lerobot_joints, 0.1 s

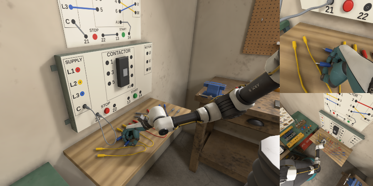R joints -8 39 85 22 -34 67, 443 -494 -3, 38 32 -87, 65 -76 0, 6, tips 18 33 107, 18 64 108, 6 44 74, -10 41 66, -21 39 60. Torso joints 448. Base. Camera 471 105 549, -14 -90 -41, -99 16 -2
{"j1.pos": -8.3, "j2.pos": 38.6, "j3.pos": 84.9, "j4.pos": 22.2, "j5.pos": -33.6, "j6.pos": 67.0, "grip.pos": 6, "thumb_x.pos": 17.9, "thumb_y.pos": 33.2, "thumb_z.pos": 106.9, "index_x.pos": 17.6, "index_y.pos": 63.9, "index_z.pos": 107.8, "middle_x.pos": 6.1, "middle_y.pos": 43.7, "middle_z.pos": 74.2, "ring_x.pos": -9.6, "ring_y.pos": 40.6, "ring_z.pos": 66.0, "little_x.pos": -21.2, "little_y.pos": 39.1, "little_z.pos": 59.6, "t1.pos": 448.0, "forward.pos": 0.0, "left.pos": 0.0, "turn_left.pos": 0.0}

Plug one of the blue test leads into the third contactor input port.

{"j1.pos": -8.2, "j2.pos": 38.4, "j3.pos": 84.6, "j4.pos": 22.2, "j5.pos": -33.4, "j6.pos": 67.0, "grip.pos": 3, "thumb_x.pos": 17.5, "thumb_y.pos": 35.2, "thumb_z.pos": 106.8, "index_x.pos": 17.0, "index_y.pos": 64.4, "index_z.pos": 107.8, "middle_x.pos": 6.1, "middle_y.pos": 43.2, "middle_z.pos": 73.6, "ring_x.pos": -9.6, "ring_y.pos": 40.5, "ring_z.pos": 65.6, "little_x.pos": -20.7, "little_y.pos": 39.1, "little_z.pos": 59.1, "t1.pos": 447.9, "forward.pos": 0.0, "left.pos": 0.0, "turn_left.pos": 0.0}
